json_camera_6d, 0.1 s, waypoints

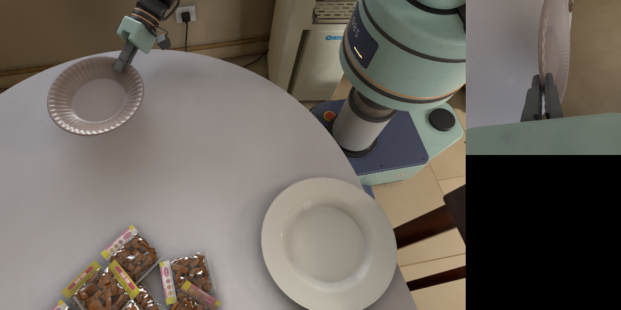R -267 -179 878, -45 89 0, -17 -9 -98, 4. Camera 785, 2 -43 -90
{"arm": {"position": [-0.267, -0.179, 0.878], "rotation": [0.875, 0.445, -0.191, -0.172, -0.085, -0.981], "gripper": 0.004}}

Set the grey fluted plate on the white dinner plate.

{"arm": {"position": [-0.267, -0.180, 0.879], "rotation": [0.875, 0.445, -0.191, -0.169, -0.089, -0.982], "gripper": 0.000}}
